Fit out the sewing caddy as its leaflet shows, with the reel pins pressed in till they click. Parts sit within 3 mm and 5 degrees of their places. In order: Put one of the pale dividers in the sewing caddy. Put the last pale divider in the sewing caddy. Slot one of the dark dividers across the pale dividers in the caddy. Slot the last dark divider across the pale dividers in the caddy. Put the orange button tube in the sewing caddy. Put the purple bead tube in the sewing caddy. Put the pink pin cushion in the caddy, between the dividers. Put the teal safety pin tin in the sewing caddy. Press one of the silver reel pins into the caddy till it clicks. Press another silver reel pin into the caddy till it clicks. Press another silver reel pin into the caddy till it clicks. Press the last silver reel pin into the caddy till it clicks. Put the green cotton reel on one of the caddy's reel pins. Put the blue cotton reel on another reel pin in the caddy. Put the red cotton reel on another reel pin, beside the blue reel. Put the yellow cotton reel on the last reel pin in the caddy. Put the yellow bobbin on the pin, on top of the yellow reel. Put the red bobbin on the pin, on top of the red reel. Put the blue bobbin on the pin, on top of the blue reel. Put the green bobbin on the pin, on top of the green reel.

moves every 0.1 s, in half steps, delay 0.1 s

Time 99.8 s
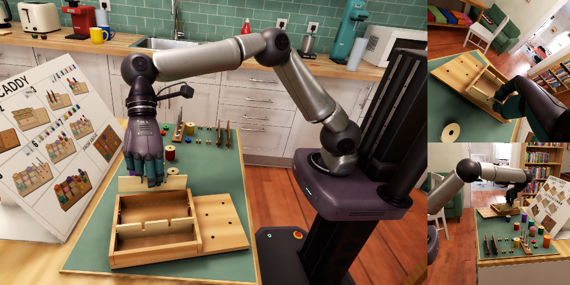C531 R475593357502600495528494404000t515539625i523554625m507554626r490542557l478541552e541530425

R502512501
hold
hold
hold
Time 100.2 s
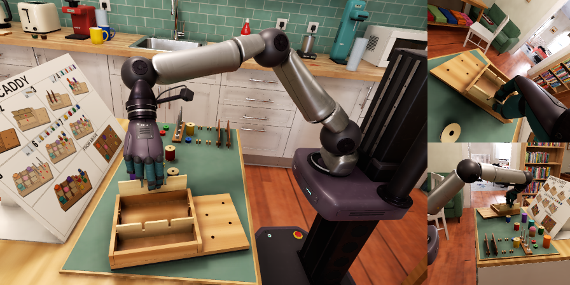C531 R475594356502600495528494404000t515539625i523554625m507554626r490543558l478541553e541531425

Rt502514495i499494498m499494497
Rt503521492i499491497m498490496
Rt503523491i498490496m498489495r500500499l500500499
hold
Rm500489494r500501498
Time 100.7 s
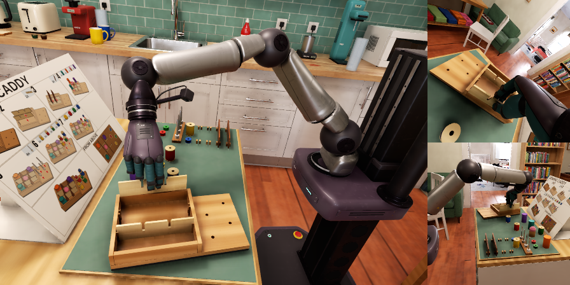C531 R475594356502600495528494404000t515540625i523554625m506554626r490543558l478541553e540531425

hold
R501500503
hold
R504490502501500503500
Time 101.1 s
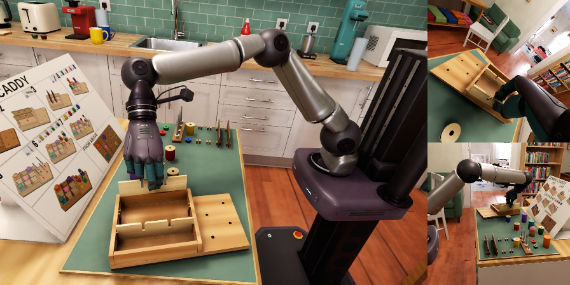C531 R475594356502600495528494404000t515540625i523554625m508554626r490543556l478541552e540531425

R503472499
R508462484499502506500
R514466457496502507500
R520482441495504509500
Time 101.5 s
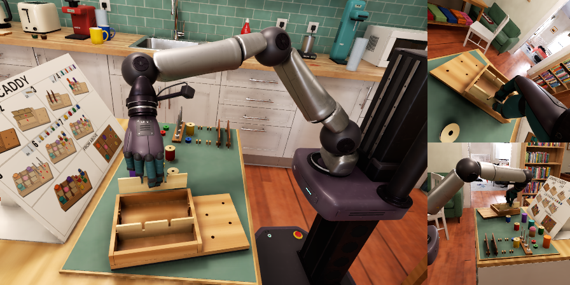C531 R475592356500600495528495404000t515540625i523554625m508553626r490543556l478541552e542529425

R519500435495502509500
R517506448
hold
hold
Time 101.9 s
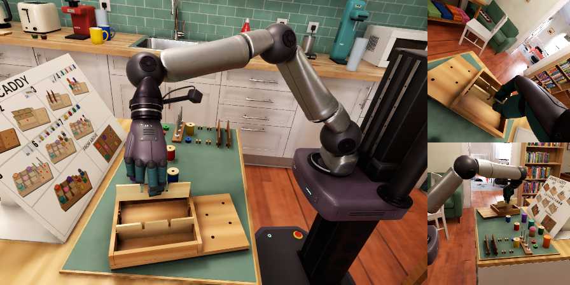C531 R478590346496600493527494404000t515540625i523554625m508553626r490543556l478541552e543527422

hold
hold
hold
R502504501499500502500
R504508502498500504500
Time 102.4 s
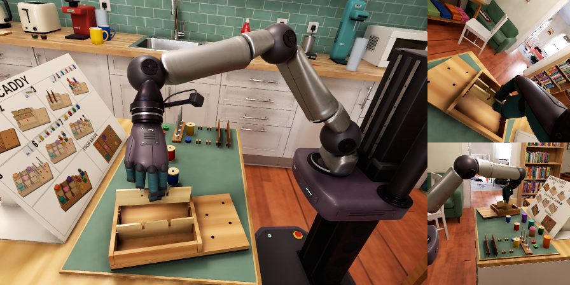C531 R478591345495600492527494404000t515540625i523554625m508553626r490543556l478541552e543527421

R504512502498502504500
R502510501499504502500
R502510501500506500500
R501510503500508500500
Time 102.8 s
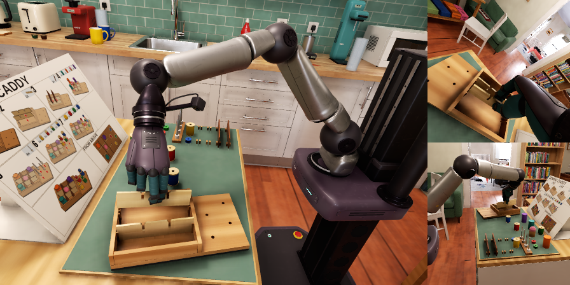C531 R479593344494599492526494404000t515540625i523554625m508553626r490543556l478541552e544527422

R503508504499510502500
R503504504498510504500
R504500502498498504500
R502498501498484504500
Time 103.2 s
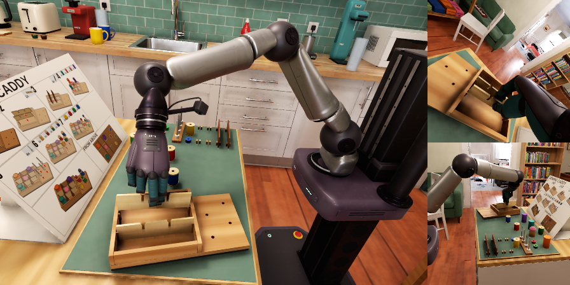C531 R479594345493599492521494402000t515540625i523554625m508554626r490543556l478541552e545526422

R502500501499480502500
hold
R503500504501500498500
R503502504501510494500
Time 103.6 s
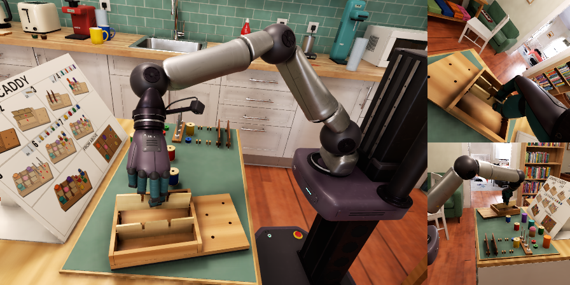C531 R479594344492599491529493405000t515540625i523554625m508554626r490543556l478541552e543528422

R500504504503512490500
R499506502502508488500
R500504500503502490500
R501502498501498494500
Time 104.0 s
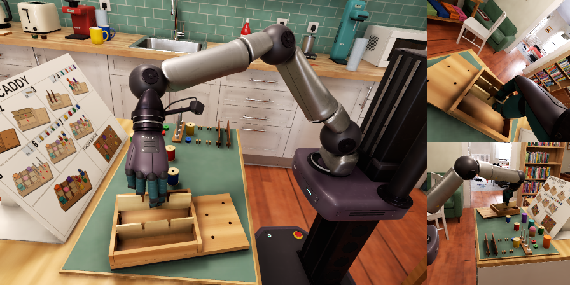C531 R479595345497600492524493403000t515540625i523554625m508554626r490543556l478541552e543528422

R504500497501494498500
hold
R502500501501498498500t502522490i499491496m497488494l500501499
R500502504499504497500
